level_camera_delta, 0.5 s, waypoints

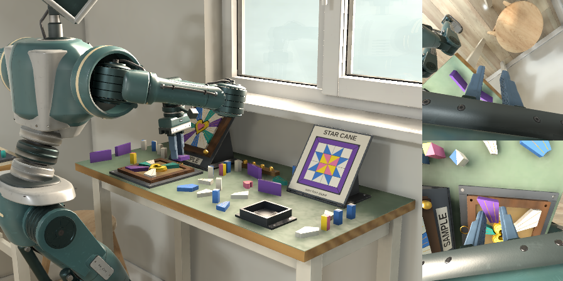R -112 499 1804, 6 100 -5, -50 -1 -86, 24. L -494 418 2097, 0 100 -1, 18 1 98, 28. Base. Camera 572, 0 25 97, 100 2 0

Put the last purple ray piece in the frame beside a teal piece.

R474524510500487500496 L501499500500501500500 B499500500
